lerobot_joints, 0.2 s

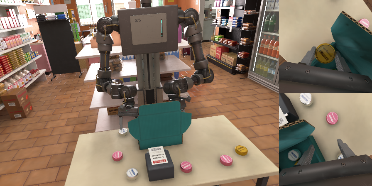R joints 2 12 -25 109 -31 -93 68, 420 -179 125, 30 -11 -95, -18 -98 6, 72. L joints 13 16 -56 105 5 -100 88, 405 128 120, 26 20 -94, 61 -79 1, 58. Torso joints 928. Base. Camera 1276 -119 736, -91 2 -42, 6 99 -8
{"right_j1.pos": 2.2, "right_j2.pos": 12.0, "right_j3.pos": -25.2, "right_j4.pos": 108.7, "right_j5.pos": -31.5, "right_j6.pos": -93.5, "right_j7.pos": 67.6, "right_grip.pos": 65, "left_j1.pos": 13.2, "left_j2.pos": 16.3, "left_j3.pos": -55.7, "left_j4.pos": 105.1, "left_j5.pos": 4.9, "left_j6.pos": -99.7, "left_j7.pos": 87.8, "left_grip.pos": 53, "t1.pos": 928.0, "forward.pos": 0.0, "left.pos": 0.0, "turn_left.pos": 0.0}

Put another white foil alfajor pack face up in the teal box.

{"right_j1.pos": -0.6, "right_j2.pos": 11.6, "right_j3.pos": -12.3, "right_j4.pos": 110.0, "right_j5.pos": -34.0, "right_j6.pos": -87.7, "right_j7.pos": 54.6, "right_grip.pos": 65, "left_j1.pos": 17.6, "left_j2.pos": 10.6, "left_j3.pos": -60.9, "left_j4.pos": 98.0, "left_j5.pos": 5.4, "left_j6.pos": -100.9, "left_j7.pos": 93.3, "left_grip.pos": 50, "t1.pos": 928.0, "forward.pos": 0.0, "left.pos": 0.0, "turn_left.pos": 0.0}
